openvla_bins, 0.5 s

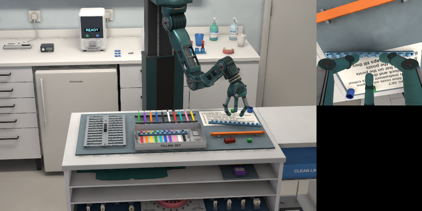R 377 32 2517, 0 91 40, -77 -26 58, 48, tips 0 -32 153, 28 16 153, -28 16 153. Base. Camera 1139, 0 -91 -41

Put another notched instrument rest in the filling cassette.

127 157 143 130 126 127 82 128 128 128 128 128 128 128 128 128 128 128 128
